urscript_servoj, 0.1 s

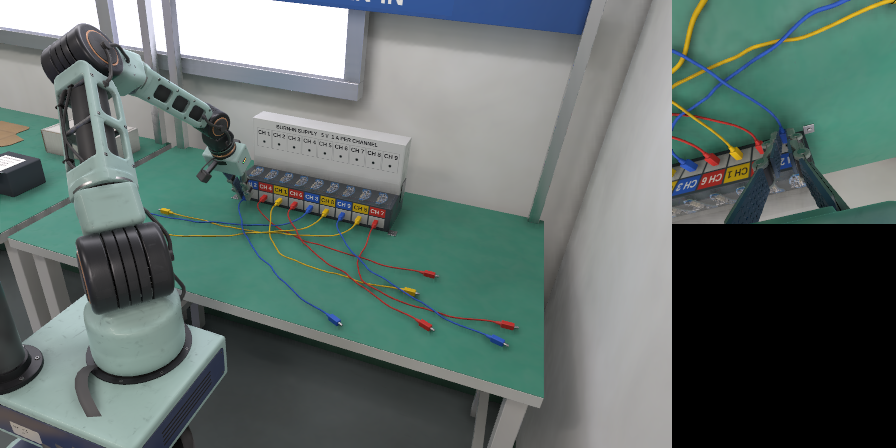R joints -51 52 -46 93 56 26 -20, 674 181 45, 49 0 -87, 1 100 0, 11. Torso joints 290. Base. Camera -407 -434 674, 82 26 -50, 34 -94 6
servoj([-0.8878, 0.9009, -0.8047, 1.6245, 0.9704, 0.4552, -0.3439])
rq_move(235)
set_torso([0.290])
set_base([0.000, 0.000, 0.0000])

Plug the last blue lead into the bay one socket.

servoj([-0.8685, 0.9231, -0.8061, 1.5817, 0.9644, 0.4744, -0.3316])
rq_move(255)
set_base([0.000, 0.000, -0.0002])
